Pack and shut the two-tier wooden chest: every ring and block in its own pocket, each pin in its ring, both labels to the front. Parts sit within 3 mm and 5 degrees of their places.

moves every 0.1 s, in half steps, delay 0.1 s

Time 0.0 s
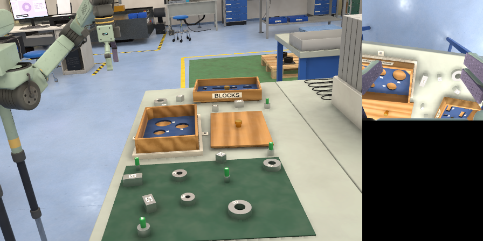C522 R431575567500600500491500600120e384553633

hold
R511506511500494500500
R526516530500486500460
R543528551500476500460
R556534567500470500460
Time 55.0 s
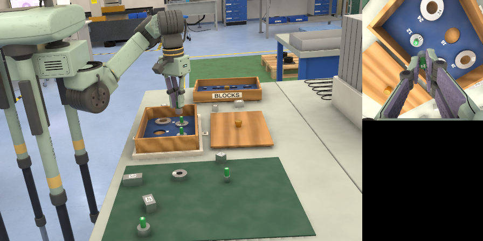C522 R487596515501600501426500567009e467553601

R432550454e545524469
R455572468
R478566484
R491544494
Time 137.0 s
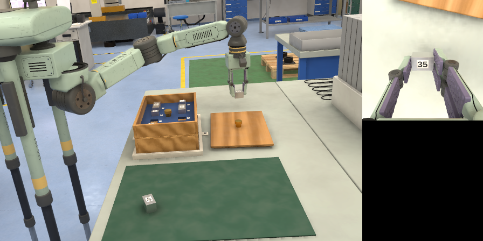C522 R547610581500600500401500489034e462571604

R451438428500464500500
R443462418500458502500
R438476414498456502500
R437482410498454502500
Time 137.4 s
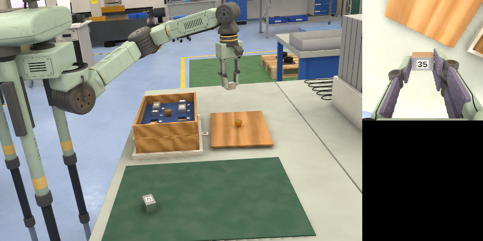C522 R536598566500600501407500462034e458562604

R438482412498454500500
R438482412498454500500
R438482412498454502500
R437482409498454502500e505478483
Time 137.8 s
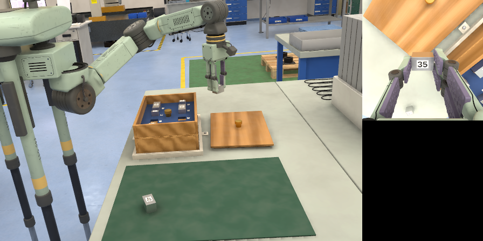C522 R523595547500600500425500434034e455556603

R437482409500452500500e513488481
R438482412500454500500e518496478
R438482412498454502500e521494471
R437482410498454502500e526494466
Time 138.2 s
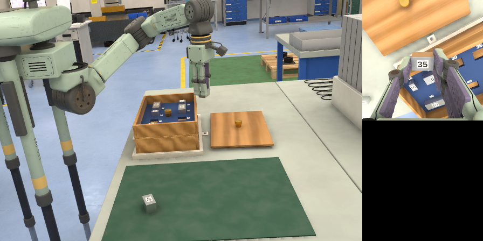C522 R509591528500600501451501413034e457552599

R440484412500454502500e527490462
R440498412500456500500e531496461
R443516418500458500500e531502463
R455546438498466500500e536528475
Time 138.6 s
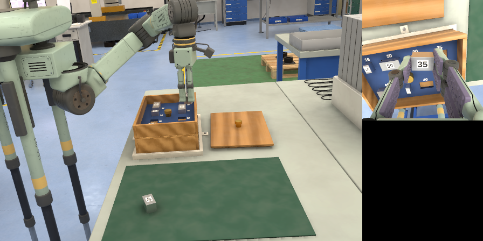C522 R496589509500600501482501402034e463550591

R472566463498478502500e535548491
R488562482498490502500e524542499
R496542493
R498520498
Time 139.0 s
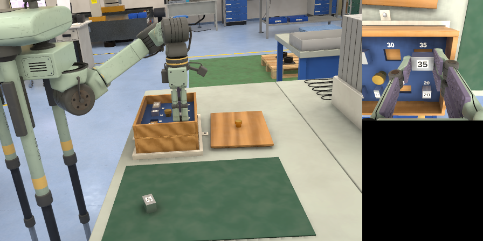C522 R491602502498600500496500400034e469557588

hold
hold
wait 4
R500502500500500498500
R500506500
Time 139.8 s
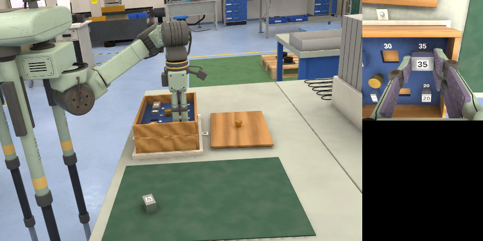C522 R491603502499600500496500400034e470558588

R500506500
R500506500
R500510500
R500512500
